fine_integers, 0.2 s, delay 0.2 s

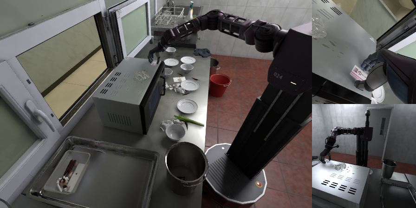R 385 -636 1067, 1 -1 -100, 59 -80 2, 34, tips 13 16 104, 18 63 105, 4 63 105, -11 63 102, -23 66 92. Camera 838 212 1598, -34 -64 -69, -87 49 -2
38490,-63593,106716,29701,9776,63,3408,1256,1622,10428,1774,6282,10530,357,6297,10507,-1061,6332,10217,-2339,6560,9154

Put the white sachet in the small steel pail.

38526,-63585,106409,29685,9789,31,1199,1248,2178,10445,1772,5433,10534,359,5447,10512,-1060,5480,10219,-2349,5623,9158
